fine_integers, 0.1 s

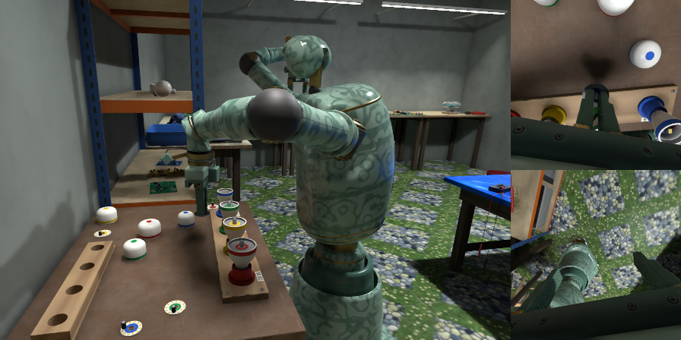R 92 -520 336, 0 1 -100, -68 -73 -1, 110. L 459 244 88, 0 0 -100, -18 -98 0, 8. Base. Camera 357 1023 411, -4 -96 -27, -100 4 2
9168,-52022,33632,-29144,11499,5,11000,45894,24384,8844,-31239,2894,-38,822,0,0,0

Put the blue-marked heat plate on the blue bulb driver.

9148,-52003,33665,-29139,11500,4,11000,44067,20136,10998,-30963,5484,48,22,4,13,4
